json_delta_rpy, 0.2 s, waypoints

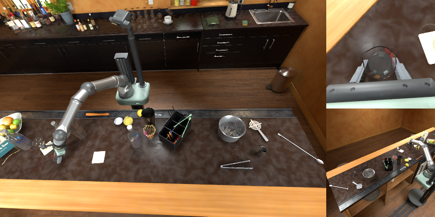R 756 -339 1087, 39 -42 -82, -73 -68 0, 55. Base. Camera 1133 497 2167, -60 -8 -80, -4 100 -7

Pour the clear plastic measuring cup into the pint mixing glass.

{"arm": {"position": {"x": 0.0, "y": 0.0, "z": 2.1}, "grip": 0.48}}
